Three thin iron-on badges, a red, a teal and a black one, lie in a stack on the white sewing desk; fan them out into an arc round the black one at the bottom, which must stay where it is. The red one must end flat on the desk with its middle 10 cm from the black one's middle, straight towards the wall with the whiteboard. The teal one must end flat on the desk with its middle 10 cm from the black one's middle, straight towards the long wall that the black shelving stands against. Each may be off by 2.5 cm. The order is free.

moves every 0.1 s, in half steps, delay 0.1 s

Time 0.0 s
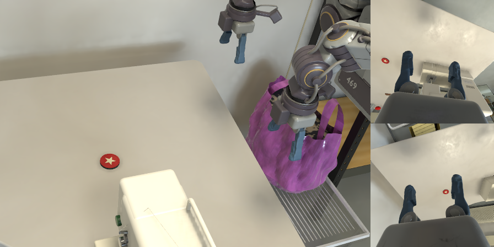C542 R548662499500600500535500406072e600573487 L569664426500600500535500406072e612582391

hold
B501500504
B504498515
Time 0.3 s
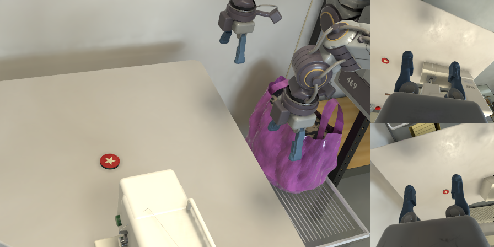C542 R548662499500600500536500407072e600573487 L569664426500600500535500406072e612582391

B509497530
B513495545
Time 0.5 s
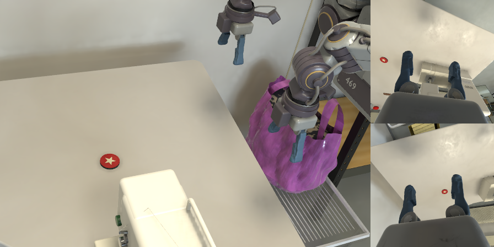C542 R545662496500600500539500408072e597573486 L569664423500600500539500408072e613582390

B517494557
B519494567
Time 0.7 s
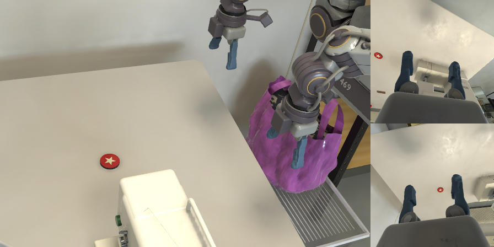C542 R540662490500600500544500410072e594573484 L569664419500600500544500410072e614582389

B521493573
B521493575
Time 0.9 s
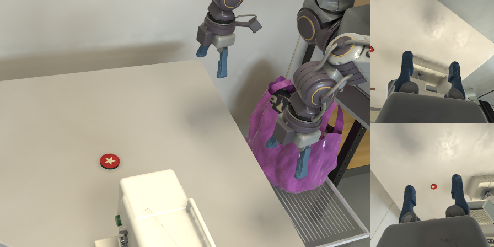C542 R533662480500600500553500415072e588573479 L568664412500600500553500415072e617582387

B521493574
B520494569
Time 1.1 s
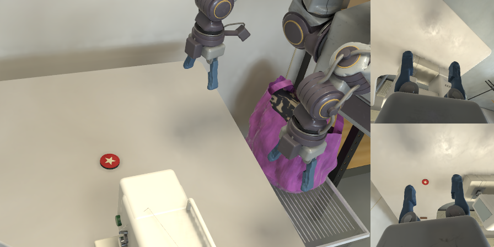C542 R525662465500600500564500423072e578573470 L569664402500600500564500423072e621582383

B518494562
B515495551
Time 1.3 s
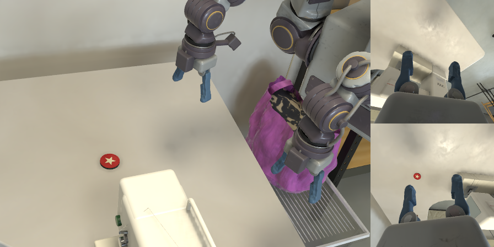C542 R521662453500600500571500430072e573573464 L571664395500600500571500430072e624582382

B511496538
B506498523
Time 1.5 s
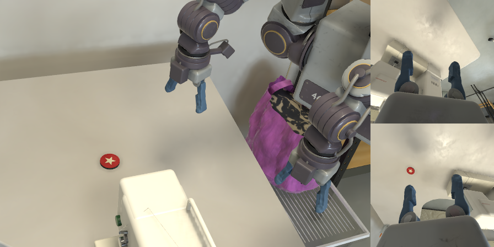C542 R518662446500600500575500434072e570573460 L572664391500600500575500434072e626582381

hold
hold
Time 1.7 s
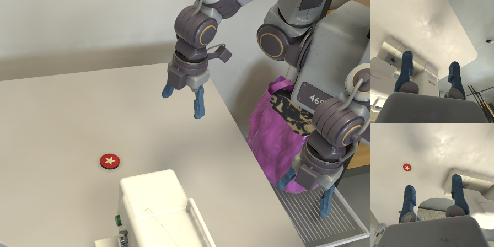C542 R518662444500600500576500435072e569573459 L573664390500600500576500435072e627582381

hold
hold
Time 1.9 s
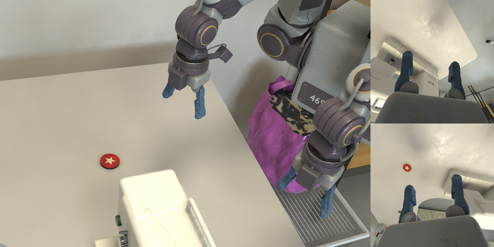C542 R518662445500600500576500435072e569573459 L573664390500600500576500435072e627582381

hold
hold
R479518513500488500480
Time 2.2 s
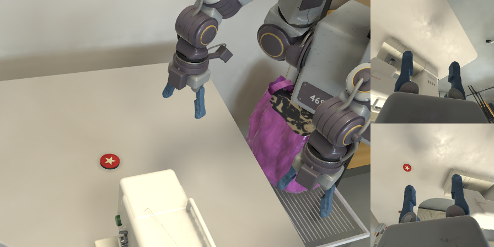C542 R518662444500600500576500435072e569573459 L573664390500600500576500435072e627582381

R458536525500476497500
R436558539500462497500
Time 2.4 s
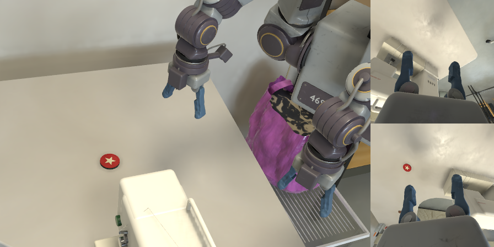C542 R517663445500600500578500438072e566573458 L573664390500600500576500435072e627582381

R421572547499454496500
R414586553499446496500
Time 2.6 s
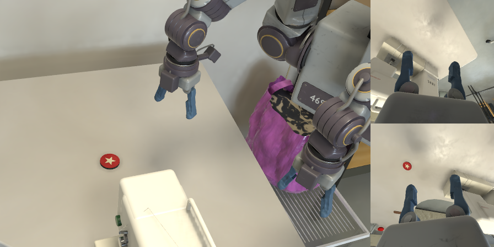C542 R511668448502600500585498447058e557575456 L573664390500600500576500435072e627582381

R408598556499442496500
R408610556499438499500
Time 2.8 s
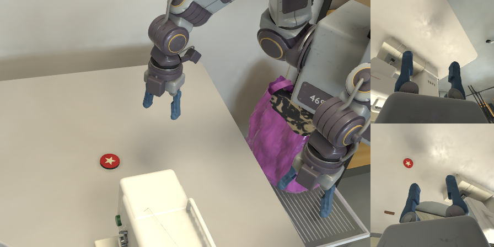C542 R506673452503600500590497457052e551577456 L573664390500600500576500435072e627582381

R411620556499436499500
R419626551499436499500
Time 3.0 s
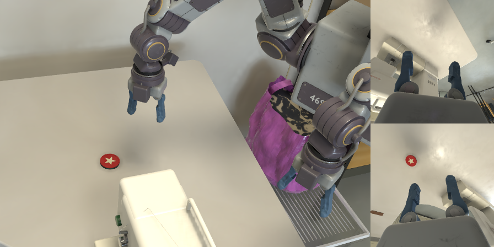C542 R496685457505600500597495477052e534587455 L573664390500600500576500435072e627582381

R428630546500438497500
R441630537499440499500
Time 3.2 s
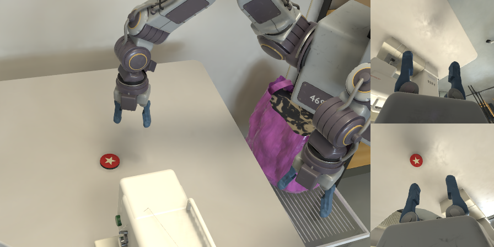C542 R491692460506600501599494491052e528591455 L573664390500600500576500435072e627582381

R456626529499444499500
R472616520499450499500
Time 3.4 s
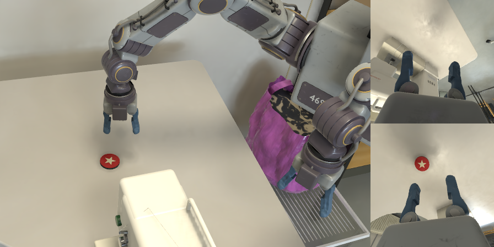C542 R485706464508600502599492513052e517606455 L573664390500600500576500435072e627582381

R485598511499460499500
R493566504499474501500
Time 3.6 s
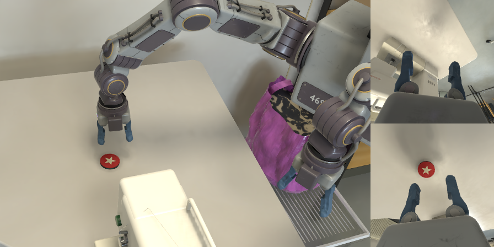C542 R483714466509600503597491524052e515611455 L573664390500600500576500435072e627582381

R497534500499486501500
hold
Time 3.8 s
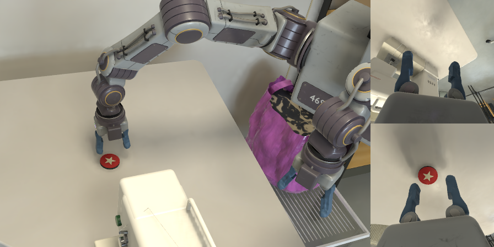C542 R482721466509600503594491534052e513618455 L573664390500600500576500435072e627582381

hold
hold
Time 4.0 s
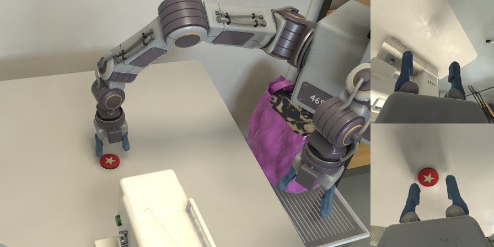C542 R482722466509600503593491535052e513618455 L573664390500600500576500435072e627582381

hold
R500508497500500500494
R499516496
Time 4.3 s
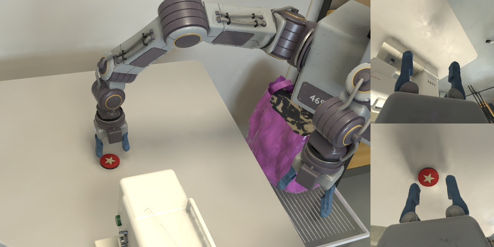C542 R482722466508600503593491535052e513618455 L573664390500600500576500435072e627582381

R499522496
R499524496
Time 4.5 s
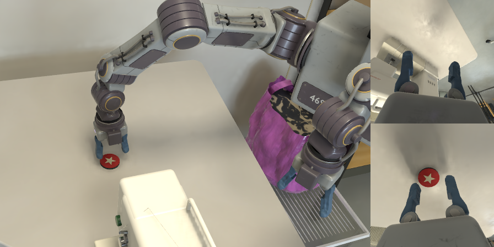C542 R482723466509600503593491535046e512619455 L573664390500600500576500435072e627582381

R500522497
R500520497
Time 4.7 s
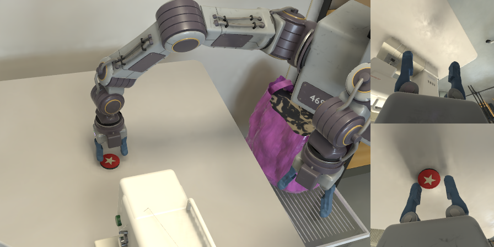C542 R482726466509600503593491535046e512622455 L573664390500600500576500435072e627582381

R500518500
R500516500
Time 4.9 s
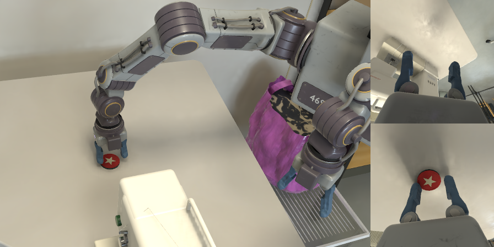C542 R482727465509600503593491535046e512622455 L573664390500600500576500435072e627582381

hold
hold
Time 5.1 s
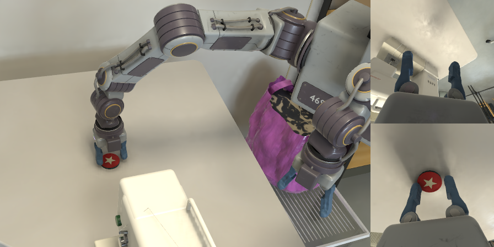C542 R481728465508600503593491535046e511624455 L573664390500600500576500435072e627582381

hold
hold
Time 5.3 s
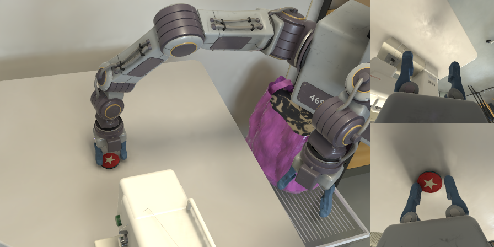C542 R481728465508600503593492535046e511624455 L573664390500600500576500435072e627582381

hold
hold
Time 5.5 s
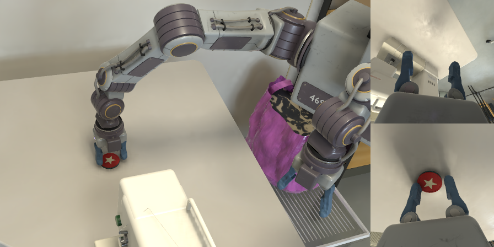C542 R481728465508600503593492535046e511624455 L573664390500600500576500435072e627582381

hold
hold
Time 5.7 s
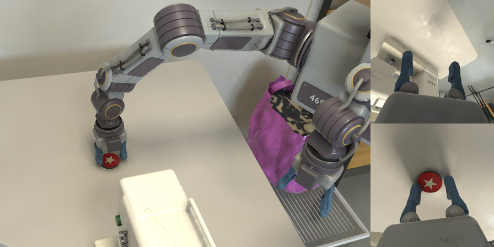C542 R482728465508600503593492535046e511624455 L573664390500600500576500435072e627582381

hold
R500504500
